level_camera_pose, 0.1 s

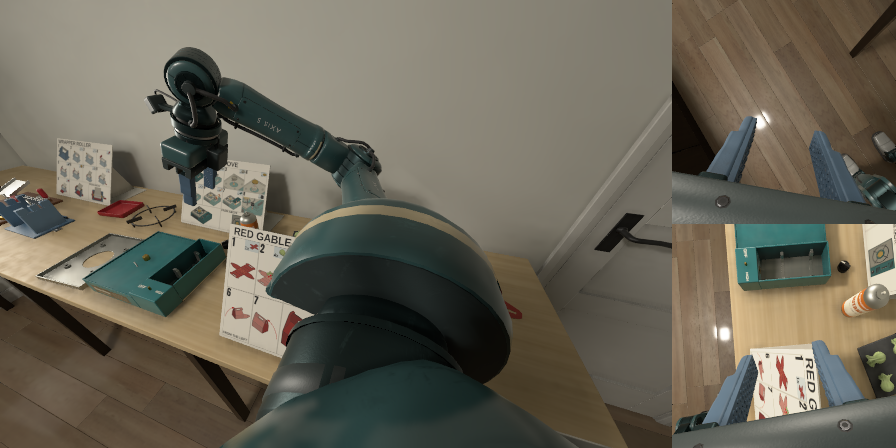R -274 207 408, -36 92 15, 18 -9 98, 52. L -482 469 -213, -30 92 26, 87 15 47, 50. Base. Head -74 35. Camera 587, 0 58 81, 100 0 0
R431552352464592515518491598052 L379617197470592526587515547050 B500500500 E500500

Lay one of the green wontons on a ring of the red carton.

R434556359465592517520489597047
